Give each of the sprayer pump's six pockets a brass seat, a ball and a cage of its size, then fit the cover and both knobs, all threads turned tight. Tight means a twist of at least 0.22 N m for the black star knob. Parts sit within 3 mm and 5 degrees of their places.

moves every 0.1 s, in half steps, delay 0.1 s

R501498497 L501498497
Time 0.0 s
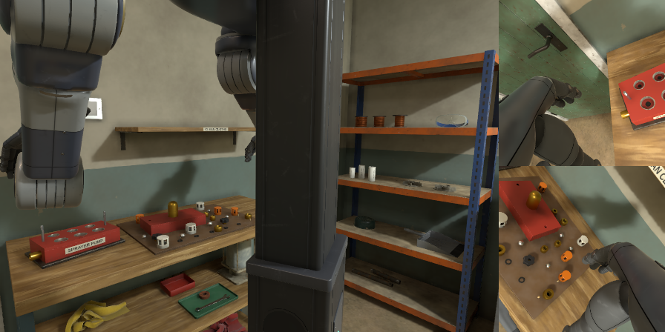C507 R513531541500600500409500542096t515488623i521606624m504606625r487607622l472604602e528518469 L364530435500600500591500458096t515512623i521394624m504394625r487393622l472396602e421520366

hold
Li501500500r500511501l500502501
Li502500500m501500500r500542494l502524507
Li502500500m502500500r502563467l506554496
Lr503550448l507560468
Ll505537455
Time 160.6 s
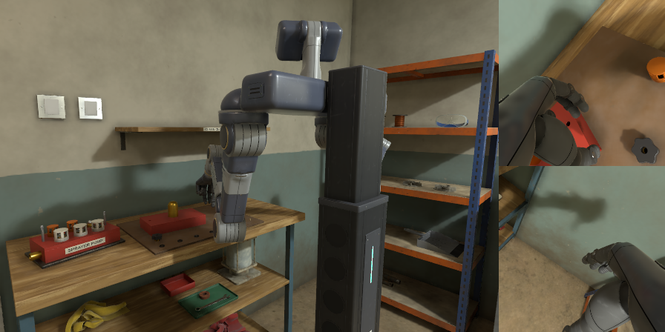C507 R635570611500600500433500574096t515488623i521606624m504606625r487607622l472604602e620557539 L464576544498600498545499411046t515484624i523423625m506423625r490460566l479461559e487574463

L570510575504518498500
L569512571502518499500
L564514566502518499500
L550514553504514498500
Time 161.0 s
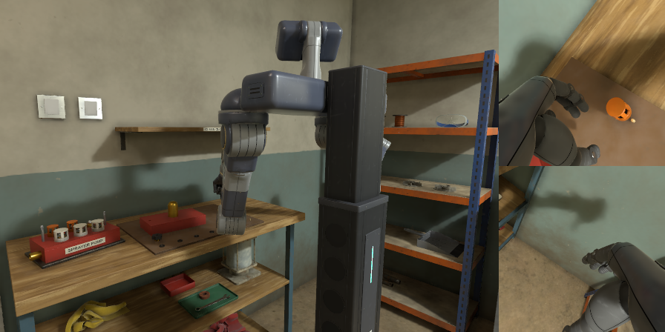C507 R635570611500600500433500574096t515488623i521606624m504606625r487607622l472604602e620557539 L479578560499600499533499406046t515484624i523423625m506423625r490460566l479461559e488571471

L534514536504510498500
L518510516
hold
hold
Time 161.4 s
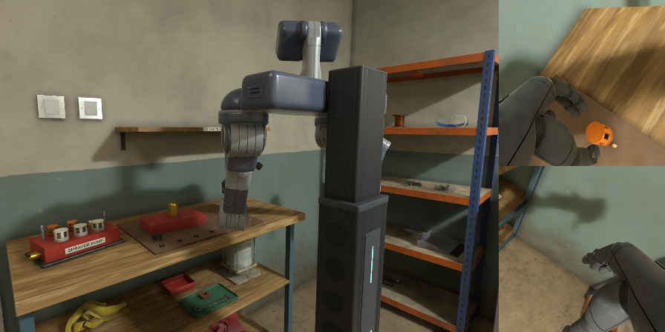C507 R635570611500600500433500574096t515488623i521606624m504606625r487607622l472604602e620557539 L486581568500600500527500404046t515484624i523423625m506423625r490460566l479461559e489569475

hold
L498514494t500495500i500504500m500505500
L500530494
L500532494t500495500i500505500m500505500
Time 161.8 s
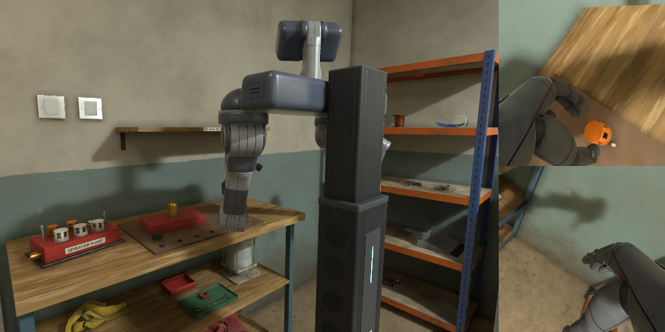C507 R635570611500600500433500574096t515488623i521606624m504606625r487607622l472604602e620557539 L485583567500600500527500404041t515481624i523425625m506426626r490460566l479461559e489570474

L498522496t500496500i500504500m500505500
L499512498t500496500i500504500m500505500
Lt500496500i500504500m500505500
Lt500496500i500504500m500505500
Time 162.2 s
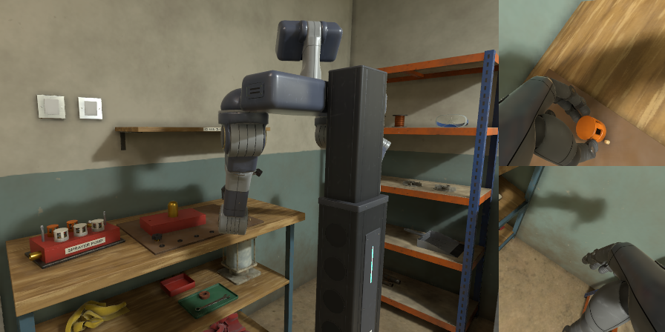C507 R635570611500600500433500574096t515488623i521606624m504606625r487607622l472604602e620557539 L485588567500600500527500404030t515476624i523430625m506432626r490460566l479461559e489571471

Lt500496500i500504500m500506500
Lt500501500i500504500m500500499
Lt500496499i500501500m500502499
Lt501491498i500501499m500503498r500499498l500499498
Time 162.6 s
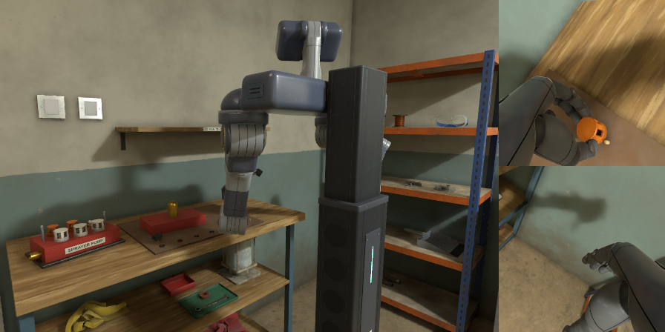C507 R635570611500600500433500574096t515488623i521606624m504606625r487607622l472604602e620557539 L485588567500600500527500404028t515477625i524434626m506434626r490460566l479461559e489571471

Lt501487497i500502499m500505498r500500497l501500497
L498494496t501489498i499504499r500500497l501500497
L490472491i499505499m500506498r500500497l501499497
L476448484r500500497l501500497
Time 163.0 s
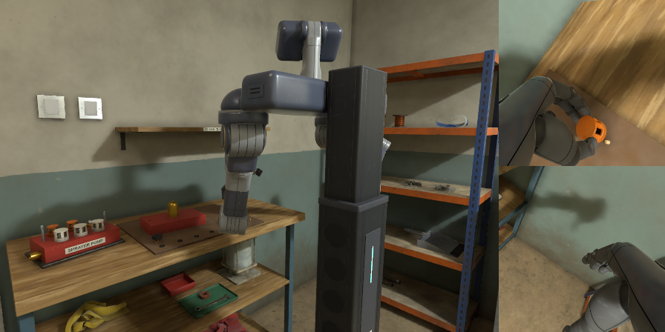C507 R635570611500600500433500574096t515488623i521606624m504606625r487607622l472604602e620557539 L485587567500600500527500404025t515474624i524433625m506434625r490460563l479461557e489571471

L453438470499498498500r500500497l500500498
L430442456r500500497l500500498
L416450448500496500500
L412458444
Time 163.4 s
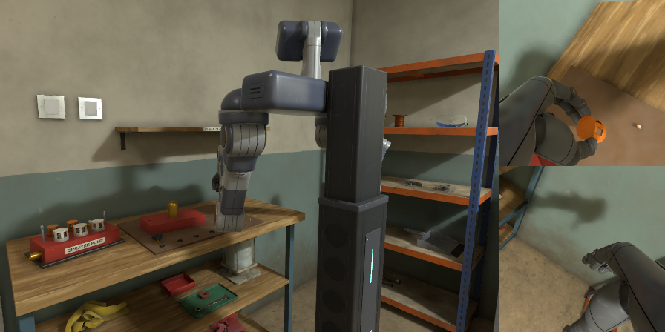C507 R635570611500600500433500574096t515488623i521606624m504606625r487607622l472604602e620557539 L473575560500600500528500404025t515474624i523433625m506435625r490460559l479460553e486570473

L409462443500496500500r500499498l500499498
L410464444
L410464444498496501500
L407466443t500490498r499499499l500499499
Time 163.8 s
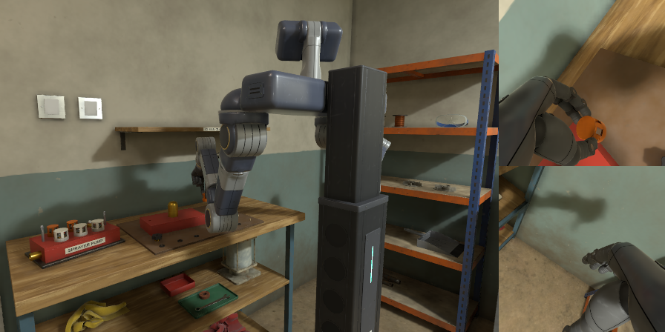C507 R635570611500600500433500574096t515488623i521606624m504606625r487607622l472604602e620557539 L454566548500600501531500405025t515474624i523433625m506435625r491459557l479459551e480569471

L407468443500496500500
L406472441500496500500
L406474441500496500500r500498499
L406478441
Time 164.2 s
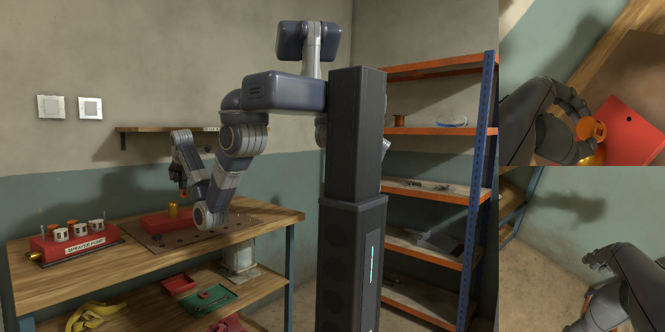C507 R635570611500600500433500574096t515488623i521606624m504606625r487607622l472604602e620557539 L433560536500600500534500406025t515474624i523433625m506435625r490458556l478459551e472566471

L405480442500496500500
L404482440
L406486440501496502500
L406490440
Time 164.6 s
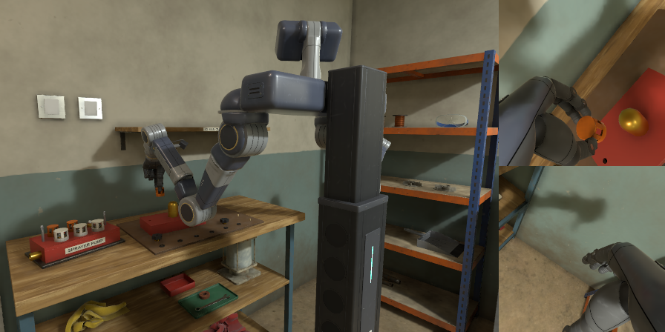C507 R635570611500600500433500574096t515488623i521606624m504606625r487607622l472604602e620557539 L412556524500600500536500407025t515474624i523433625m506435625r490457556l478459551e462562470

L405494442500496500500
L404496440500496500500
L404498440500496500500
L404498440499496503500
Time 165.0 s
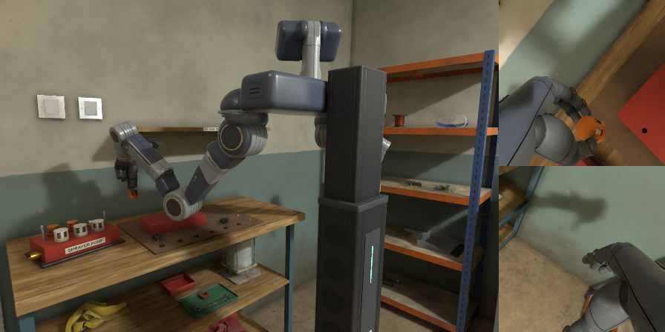C507 R635570611500600500433500574096t515488623i521606624m504606625r487607622l472604602e620557539 L391555511501600500538500408025t515474624i523433625m506435625r490457556l478459551e452556466

L406502440499496503500
L406510441501496502500
L416530448
L432552457500496500500
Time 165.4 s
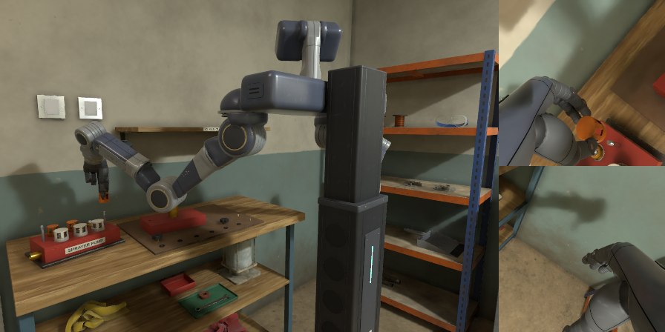C507 R635570611500600500433500574096t515488623i521606624m504606625r487607622l472604602e620557539 L371557499500600500541500409025t515474624i523433625m506435625r490457556l478459551e441548461

L458560472
L481552486
L496530495501500502500
hold
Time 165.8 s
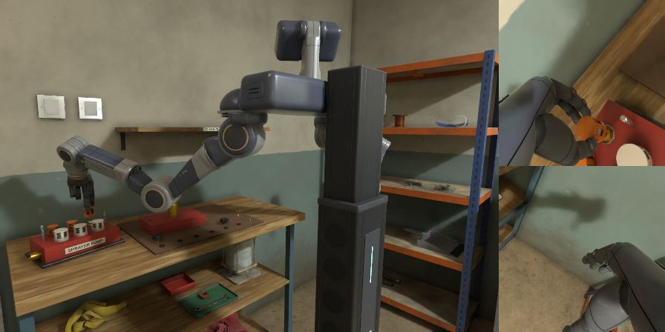C507 R635570611500600500433500574096t515488623i521606624m504606625r487607622l472604602e620557539 L363568494501600500542499409025t515474624i523433625m506435625r490457556l478459551e439547457

L502500499
hold
hold
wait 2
L502500499
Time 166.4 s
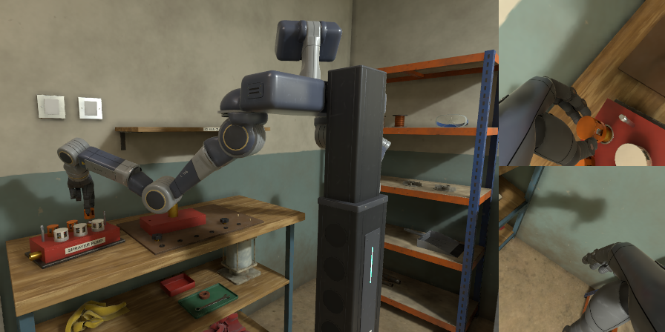C507 R635570611500600500433500574096t515488623i521606624m504606625r487607622l472604602e620557539 L363569494500600500542500409025t515474624i523433625m506435625r490457556l478459551e439547457

Lm500505499
L502498499
hold
hold
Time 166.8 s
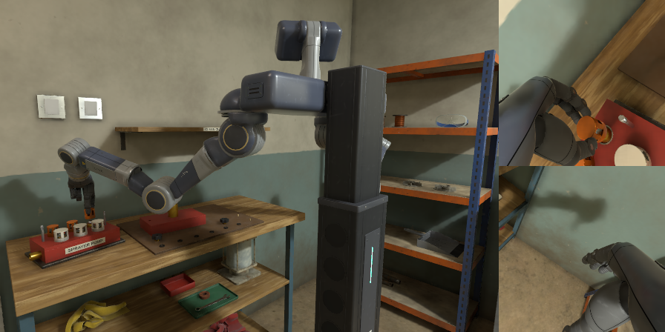C507 R635570611500600500433500574096t515488623i521606624m504606625r487607622l472604602e620557539 L363569494500600500542500409025t515474624i523433625m506434626r490457556l478459551e439547457

L500508496502500506500
L500518496505500511500
L501526497
L501526497
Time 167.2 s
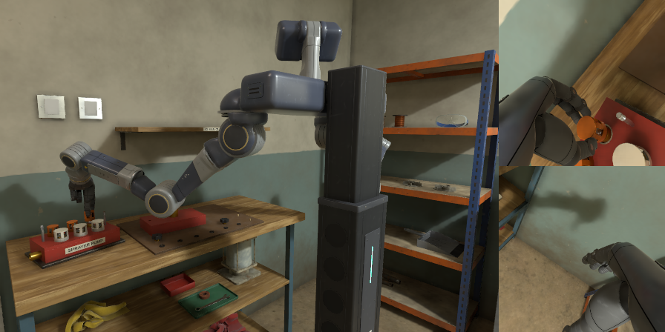C507 R635570611500600500433500574096t515488623i521606624m504606625r487607622l472604602e620557539 L363571494495600502542504409025t515474624i523433625m506434626r490457556l478459551e441550456

L501522497
L501516497
hold
hold
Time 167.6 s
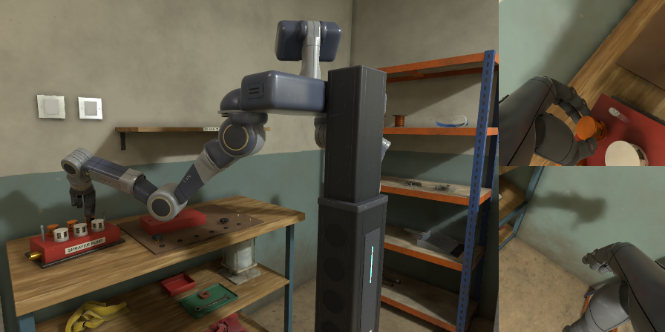C507 R635570611500600500433500574096t515488623i521606624m504606625r487607622l472604602e620557539 L363576494495600502542504409025t515474624i523433625m506434626r490457556l478459551e443552456

hold
Lt500495499i500502499m500503499
L499496498t501500500i500501500m500501500
Lt500501500i500498500m500498500
L501492497t500502500i500497500m500497500
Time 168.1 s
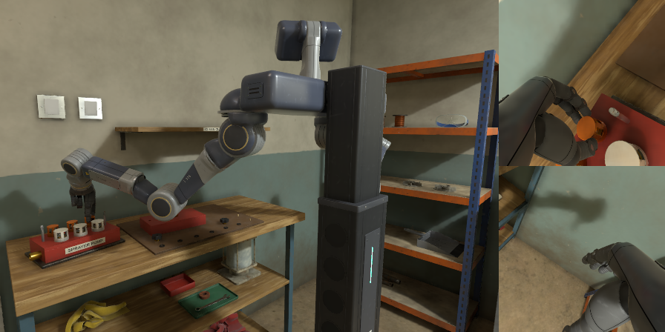C507 R635570611500600500433500574096t515488623i521606624m504606625r487607622l472604602e620557539 L363575494495600502542504409027t515475625i524433625m506434626r490457556l478459551e443552456

L507474501t500503500i500496500m500496500
L518454508500498500500t500507500i500492500m500491500r500501502l500501501
L544454523500494500500t500515500i500485500m500484499r500504503l500502505
L571466540499490498500t500514500i500486500m500485499r500501505l500501504e538528530
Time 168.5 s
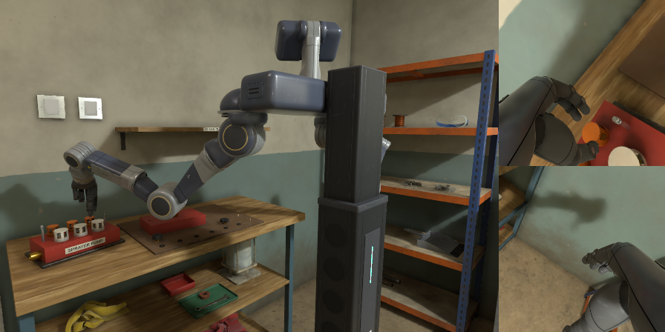C507 R635570611500600500433500574096t515488623i521606624m504606625r487607622l472604602e620557539 L365569496495600502543504410040t515481625i524426625m506426626r490458557l478459551e443552457

L585482549499488498500r500501504
L588492550499488498500r500499505l501501504
L590498549498486496500l501501504
L590498549500486496500r500500503l501501504
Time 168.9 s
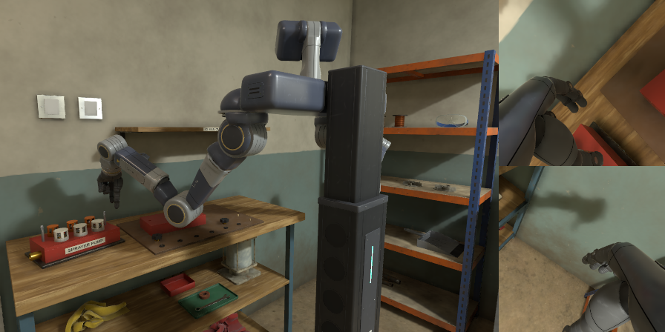C507 R635570611500600500433500574096t515488623i521606624m504606625r487607622l472604602e620557539 L384565507496600501551503414064t515493625i524414625m506414625r490459563l478461557e453559462

L590500549501488497500r500500502
L590500549501488497500l500500501
L588500550498488496500r500501501
L588500550498488496500
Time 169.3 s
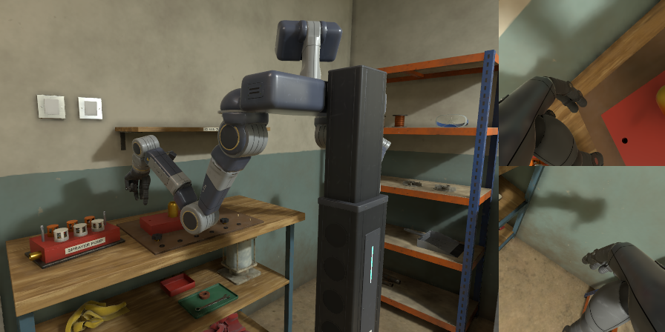C507 R635570611500600500433500574096t515488623i521606624m504606625r487607622l472604602e620557539 L404565518498600501560502420064t515493625i524414625m506414625r490459565l479461560e464566465

L585502549500488496500
L581504544501488497500
L564508534499490498500
L544510523499494498500
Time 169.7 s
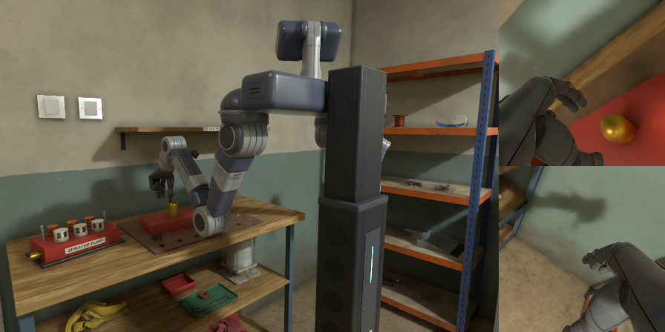C507 R635570611500600500433500574096t515488623i521606624m504606625r487607622l472604602e620557539 L422566528499600500567501425064t515493625i524414625m506414625r490460566l479461560e473569467

L522508510
hold
hold
hold
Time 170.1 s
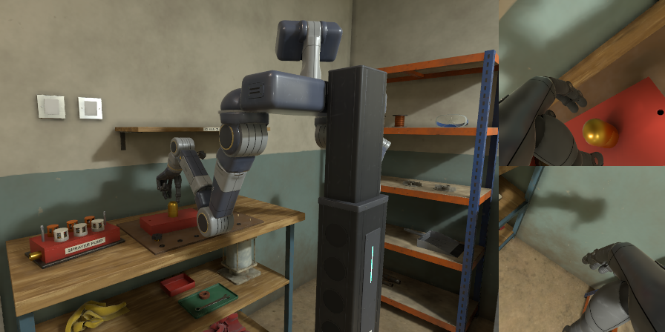C507 R635570611500600500433500574096t515488623i521606624m504606625r487607622l472604602e620557539 L426568531500600500568500427064t515493625i524414625m506414625r490460566l479461560e476570467

hold
hold
L501514497t500496500i500505500m500505500
L501530497
L500540496t500496500i500505500m500505500
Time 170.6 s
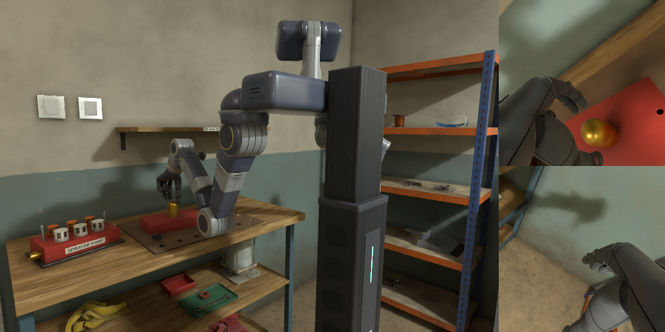C507 R635570611500600500433500574096t515488623i521606624m504606625r487607622l472604602e620557539 L426570531500600500568500427060t515491625i524417625m506416625r490460566l479461560e476570466

L500540496t500496500i500505500m500505500
L499532498t500496500i500505500m500505500
L499522498t500496500i500505500m500505500
Lt500496500i500505500m500505500
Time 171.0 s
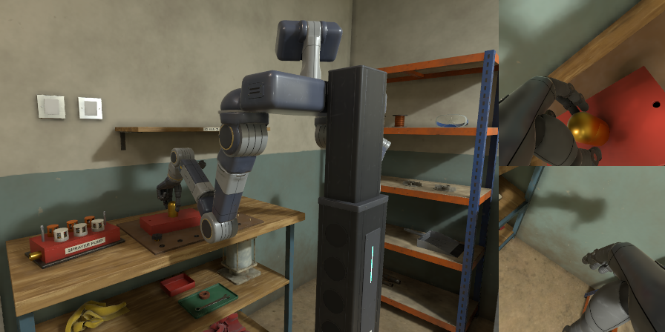C507 R635570611500600500433500574096t515488623i521606624m504606625r487607622l472604602e620557539 L426577531500600500568500427049t515486625i524423625m506423625r490460566l479461560e479573462

Lt500496500i500505500m500505500
Lt500496500i500505500m500505500
Lt500495500i500505500m500505500
Lt500495500i500505500m500502500
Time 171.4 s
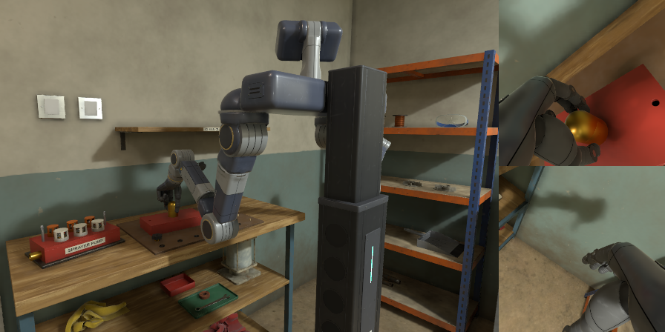C507 R635570611500600500433500574096t515488623i521606624m504606625r487607622l472604602e620557539 L426578531500600500568500427039t515482625i524429625m506428625r490460566l479461560e480573461

L501500497t500495500i500499500m500499500
Lt500495499i499503499m500503499
Lt501484496i499509498m500509497r500500498l500499498
Lt502473492i498516496m499515495r500500497l501500497
Lt503470490i498517495m499516494r500500497l501499497
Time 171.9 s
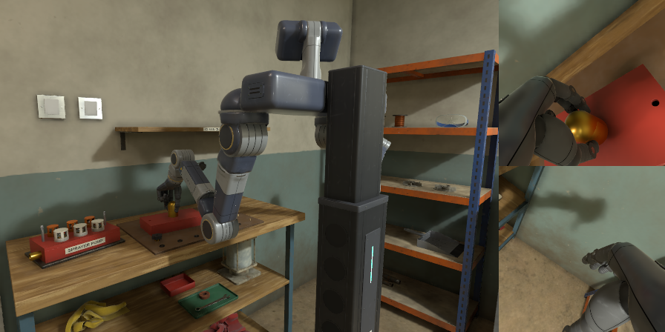C507 R635570611500600500433500574096t515488623i521606624m504606625r487607622l472604602e620557539 L426578531500600500568500427034t515478624i524430625m506429625r490460565l478461559e480573461

L498496496i498517495m499516494r500500497l501499497
L495482493t503470490r500500497
L491462489500498500500r500500497l500500498
L479438481503496501500r500500497l500500498
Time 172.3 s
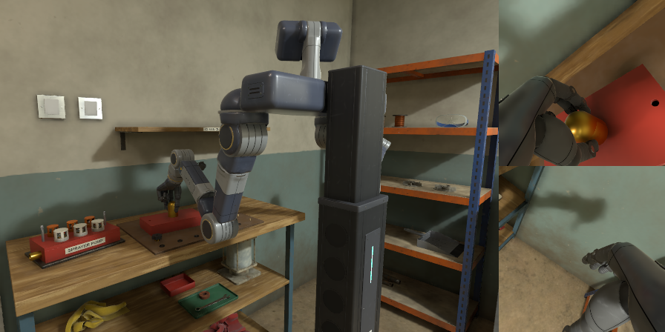C507 R635570611500600500433500574096t515488623i521606624m504606625r487607622l472604602e620557539 L426578530501600499568499427032t515477624i524431625m505430625r490460561l479460555e479573462

L469418472503494501500
L456410462501492502500r500499498l500499498
L447412455500492500500
L437426446500492500500
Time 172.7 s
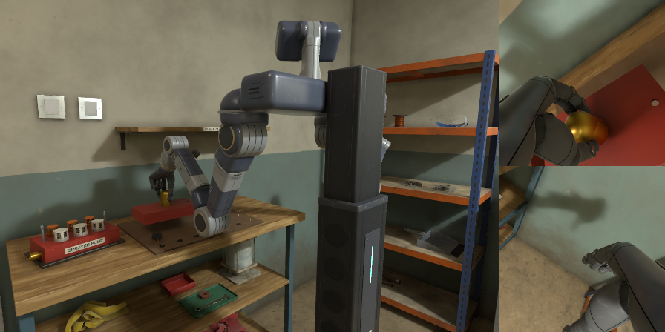C507 R635570611500600500433500574096t515488623i521606624m504606625r487607622l472604602e620557539 L419564525500600500571500429032t516477624i524431625m505431625r491460558l479460553e472568467

L430442440500492500500t502470489r499499499l500499499
L424456436500492500500
L420466433501492502500
L420476432501490502500t502470490r500499499l500500499
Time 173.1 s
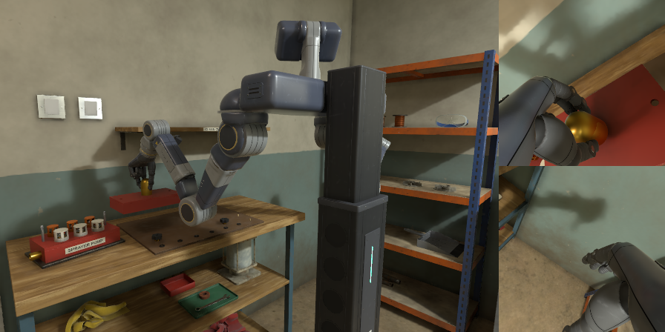C507 R635570611500600500433500574096t515488623i521606624m504606625r487607622l472604602e620557539 L404552513501600500575499434032t516477624i524431625m505430625r490459557l478458552e461561470

L420482432500490500500
L420488432500492500500
L419492430501492502500
L419492430501492502500
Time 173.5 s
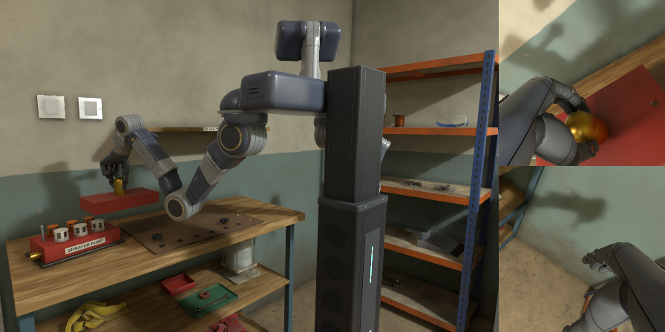C507 R635570611500600500433500574096t515488623i521606624m504606625r487607622l472604602e621557539 L386549499501600500579499439032t515477624i524431625m505430625r490458556l478458551e451556466

L420492433501492502500
L426494437501492502500
L437496446498492501500
L453500459
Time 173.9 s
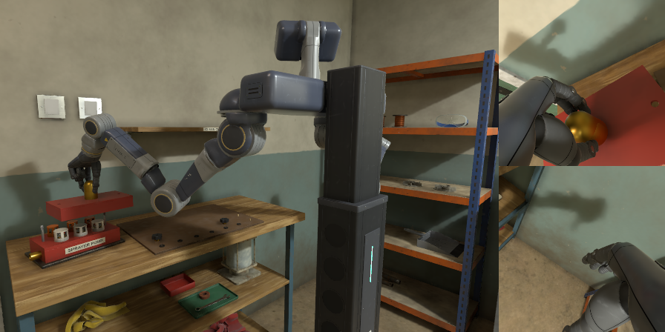C507 R634570611500600500433500574096t515488623i521606624m504606625r487607622l472604602e621557539 L368549485500600500583500444032t515477624i524431625m505430625r490458556l478458551e443550461

L469502472501496502500
L487500484
L498494494
hold
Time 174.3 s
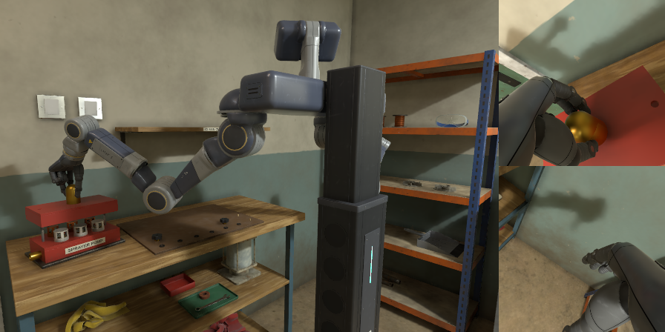C507 R634570611500600500433500574096t515488623i521606624m504606625r487607622l472604602e621557539 L360551478500600500585500447032t515477624i524431625m505430625r490458556l478458551e440548458

hold
hold
hold
L504492498
L506490498
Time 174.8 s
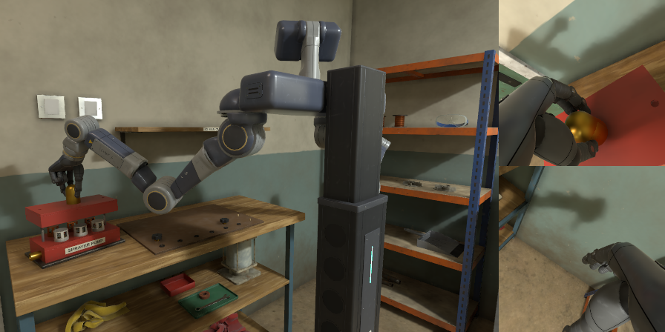C507 R634570611500600500433500574096t515488623i521606624m504606625r487607622l472604602e620557539 L360551478500600500585500447032t515477624i524431625m505430625r490458556l478458551e440548458

hold
hold
L502492499
hold
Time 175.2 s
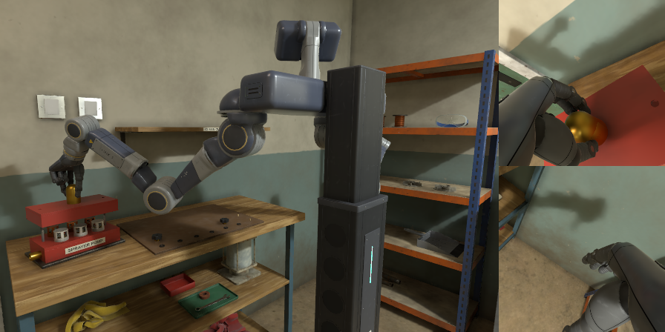C507 R634570611500600500433500574096t515488623i521606624m504606625r487607622l472604602e620557539 L361551478500600500585500447032t515477624i524431625m505430625r490458556l478458551e440548458

L503496501
L503506501500502500500
L501518502
L502528499
L502530499502500499500
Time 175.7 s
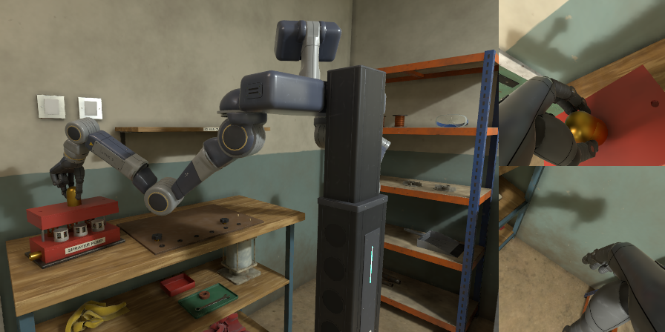C507 R634570611500600500433500574096t515488623i521606624m504606625r487607622l472604602e620557539 L360554479500600500584500446032t515477624i524431625m505430625r490458556l478458551e441549458

L504524498t501470490m501516494r500499500
L504514498
hold
hold
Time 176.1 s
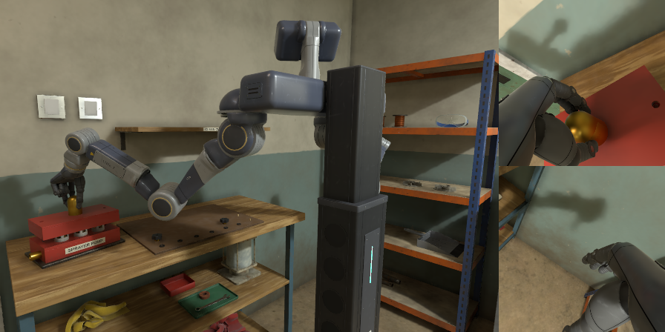C507 R634570611500600500433500574096t515488623i521606624m504606625r487607622l472604602e620557539 L360561479501600501584500446032t514477624i524431625m507430625r490457556l478458551e444552457

hold
L499494498
L497496499
L497500499502500499500t504470490
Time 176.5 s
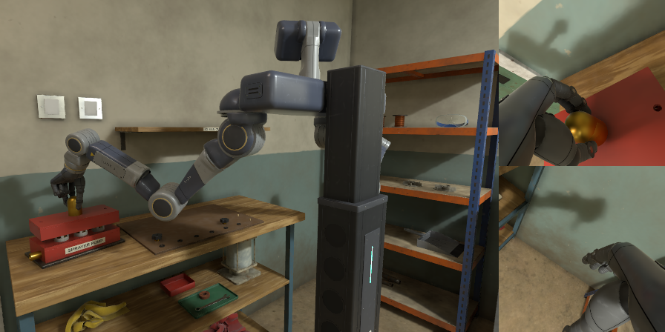C507 R634570611500600500433500574096t515488623i521606624m504606625r487607622l472604602e620557539 L360561479501600501584500446032t513477624i524432625m507430625r490457556l478458551e444552457

L499500498
L501502497
L502504499
L504508498
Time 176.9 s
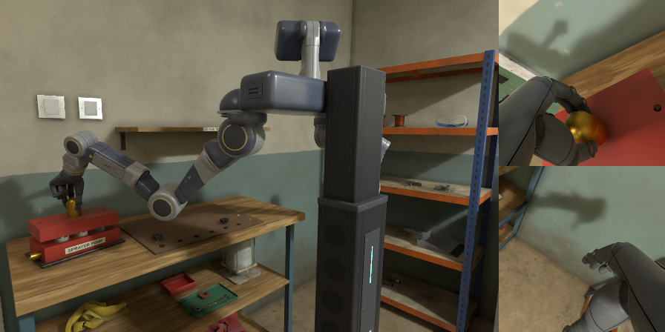C507 R634570611500600500433500574096t515488623i521606624m504606625r487607622l472604602e620557539 L360562479501600502584500446032t514477624i524432625m507430625r490457556l478458551e444552457

L504514498t505470490
L502518499
L501522497
L501524497
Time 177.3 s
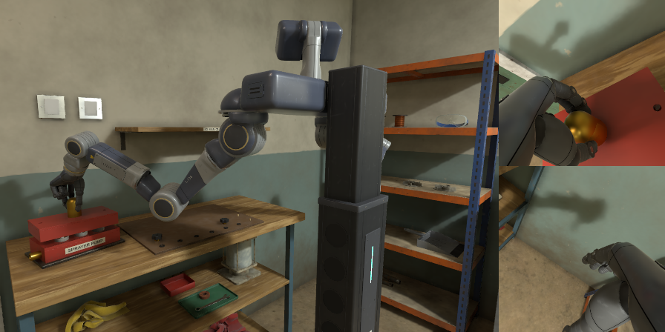C507 R635570611500600500433500574096t515488623i521606624m504606625r487607622l472604602e620556539 L360562479500600502584501446031t514477624i524432625m507430625r490457556l478458551e444553457

L499496498499500498500
hold
hold
hold
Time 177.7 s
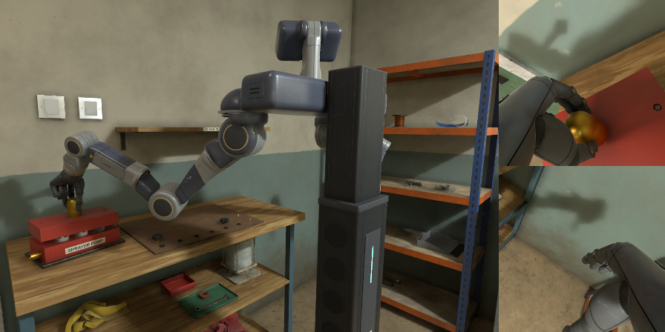C507 R634570611500600500433500574096t515488623i521606624m504606625r487607622l472604602e620557539 L359563480501600501584500446032t515478624i524432625m507431625r490457556l478458551e444552457

hold
Lt505469489
L502488495
L503486497
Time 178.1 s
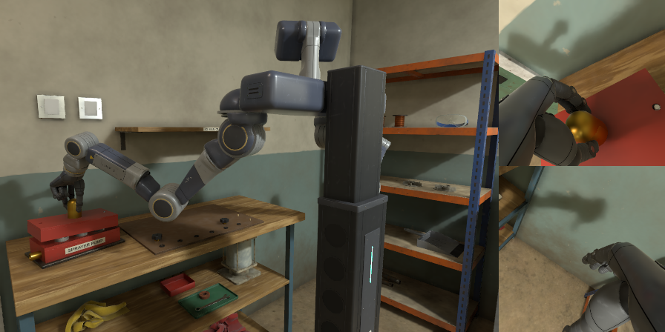C507 R635570611500600500433500574096t515488623i521606624m504606625r487607622l472604602e621557539 L360563480501600501584500446032t516478624i524432625m507431625r490457556l478458551e444553457

L501482497
L502478499
L502478499
L504484498499500498500
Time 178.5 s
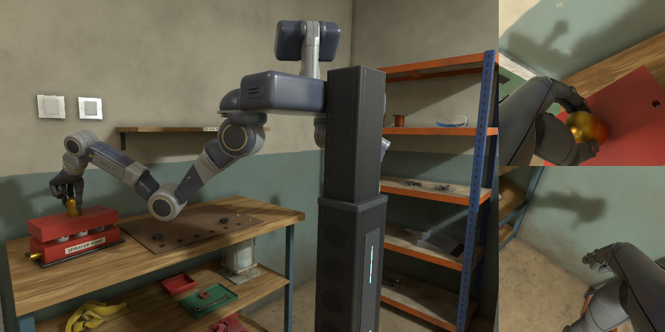C507 R634570611500600500433500574096t515488623i521606624m504606625r487607622l472604602e620557539 L359561479501600501584500446032t517478624i524431625m507431625r490457556l478458551e443552457

hold
hold
L502492499t502469490m498515494
L500494500
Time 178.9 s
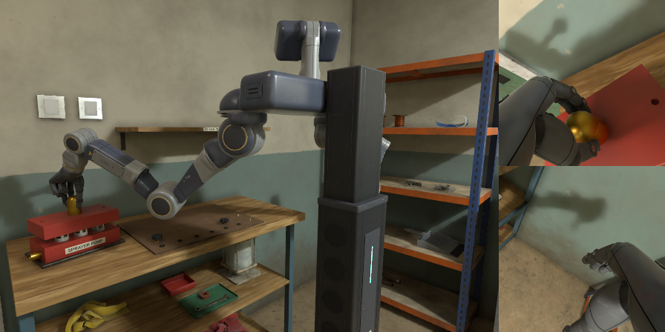C507 R634570611500600500433500574096t515488623i521606624m504606625r487607622l472604602e620557539 L360560479502600501584499446032t518478624i524431625m507431625r490457556l478458551e443551457

L498498501503500501500
L499502498
L501504497
L501502497
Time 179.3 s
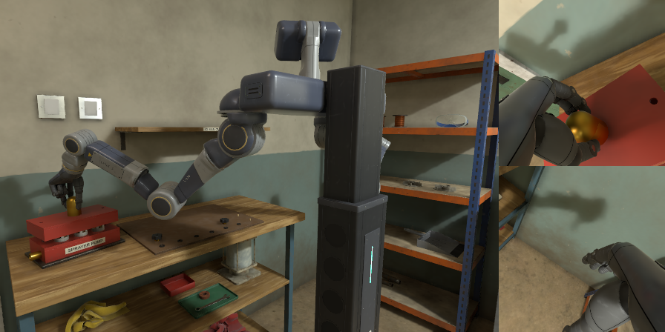C507 R634570611500600500433500574096t515488623i521606624m504606625r487607622l472604602e620557539 L359562479501600502584500446032t517478624i524431625m505431625r490457556l478458551e443552457

L502502499t501469489
L504504498
L504506498
L502506499
